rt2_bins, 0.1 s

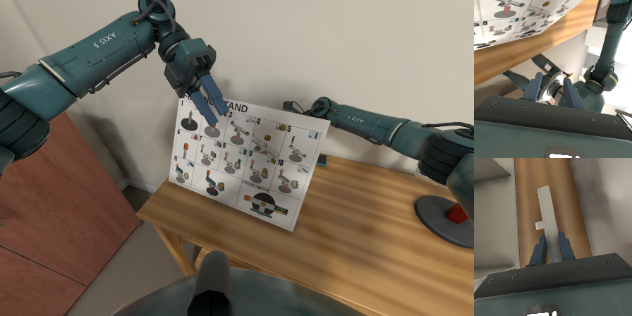R 639 -210 51, 27 51 -82, 90 -44 1, 23. L 443 1 303, -58 -47 -67, -51 -43 74, 42. Base. Head -6 43. Camera 112 -8 490, 73 -7 -68, -10 -100 0

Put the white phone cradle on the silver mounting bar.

0 123 125 148 129 125 131 255 128 128 126 128 128 128 157 128 128 128 128 128
